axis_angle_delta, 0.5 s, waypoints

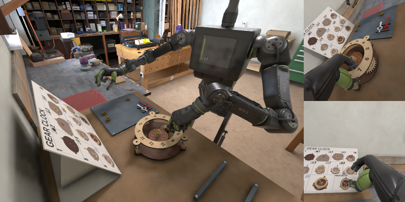R 562 -363 1028, 73 37 -57, 68 -45 58, 32, tips 15 23 124, 24 70 126, 7 70 125, -10 40 66, -22 39 59. L 468 45 923, 0 -1 -100, -63 78 0, 24, tips 15 -28 124, 25 -67 125, 8 -68 125, -10 -43 56, -22 -42 51. Base. Camera 886 252 1362, -63 -55 -54, -67 75 2

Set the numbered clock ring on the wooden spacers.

right position: 0.0 0.0 0.0; gripper: 3.2; thumb: 0.0 0.0 0.0; middle: 0.0 0.1 0.1; ring: 0.0 0.0 0.0; little: 0.0 0.0 0.0
left position: -0.1 0.3 -1.2; rotation: -0.52 -0.67 0.53 1.5; gripper: 1.0; thumb: 0.4 -3.3 -1.4; index: -0.3 1.9 -0.6; middle: -0.2 1.7 -0.7; ring: 0.0 0.0 0.0; little: 0.0 0.0 0.0
base: 0.0 0.0 0.0
